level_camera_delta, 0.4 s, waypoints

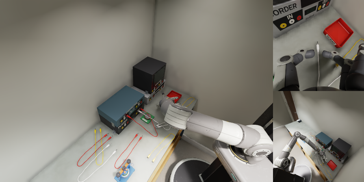R 263 955 886, 12 74 66, 97 -23 8, 21, tips 0 -23 158, 30 125 157, 0 21 160, -30 125 157. Base. Camera 1017, 0 67 75, 100 1 0

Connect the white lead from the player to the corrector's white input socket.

R509554525501500501501t500500500i500500501m500501501r500499501 B500500500
